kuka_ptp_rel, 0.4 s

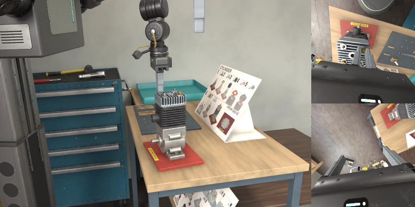R joints 128 25 -128 83 -75 36 141, 585 -293 498, 0 0 -100, 0 100 0, 110. L joints 110 -2 -131 107 -45 8 -148, 453 52 267, 1 0 -100, -30 95 0, 12. Torso joints 916. Base. Camera 567 -980 518, -12 95 -29, 99 12 -4

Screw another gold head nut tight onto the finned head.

R: PTP_REL {A1 0.03, A2 -0.06, A3 0.07, A4 0.10, A5 -0.03, A6 -0.02, A7 0.15}
L: PTP_REL {A1 -0.47, A2 0.42, A3 0.72, A4 -0.02, A5 -0.92, A6 -0.23, A7 5.59}
L: GRIP(23.2)
